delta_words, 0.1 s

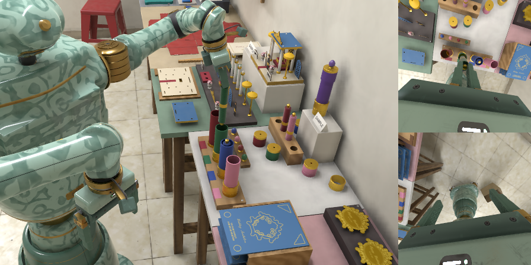R -156 656 528, 0 100 0, -62 0 -78, 110. L 98 612 1036, 27 96 4, 17 -1 -98, 11. Base. Camera 941, 2 61 79, 100 -4 0

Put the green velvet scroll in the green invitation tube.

L down 5 near 1 tipaway 0 close 10 B500500500
